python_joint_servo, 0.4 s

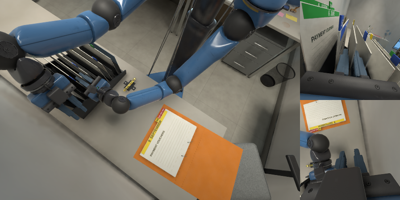R joints -12 83 31 32 -108 -76, 718 40 325, -7 50 -86, 98 17 2, 22. L joints -14 31 82 77 -69 126, 627 -135 218, 17 -98 -5, -97 -18 17, 13. Torso joints 607. Base. Camera 681 260 760, -34 -19 -92, -69 71 11
right.servo_j([-0.216, 1.449, 0.535, 0.563, -1.890, -1.327])
right.gripper.move(0.022)
left.servo_j([-0.253, 0.543, 1.432, 1.345, -1.205, 2.202])
left.gripper.move(0.013)
torso.move(0.607)
base.move(0.000, 0.000, 0.000)

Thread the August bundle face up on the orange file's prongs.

right.servo_j([-0.216, 1.449, 0.535, 0.564, -1.889, -1.328])
left.servo_j([-0.252, 0.543, 1.432, 1.344, -1.206, 2.204])
left.gripper.move(0.000)
